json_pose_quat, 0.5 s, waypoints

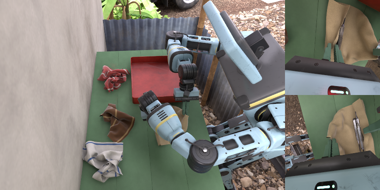R 391 31 78, 1 39 -92, 100 0 1, 2. L 526 48 35, -24 -18 -95, -97 3 24, 11. Base. Camera 642 735 974, -4 -68 -73, -100 6 0
{"right": {"position": [0.391, 0.031, 0.078], "rotation": [0.137, -0.692, -0.694, -0.143], "gripper": 0.002}, "left": {"position": [0.526, 0.048, 0.035], "rotation": [0.151, 0.696, -0.702, -0.023], "gripper": 0.011}, "base": [0.000, 0.000, 0.000]}

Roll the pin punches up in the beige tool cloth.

{"right": {"position": [0.391, 0.031, 0.077], "gripper": 0.000}, "left": {"position": [0.524, 0.048, 0.035], "gripper": 0.008}}
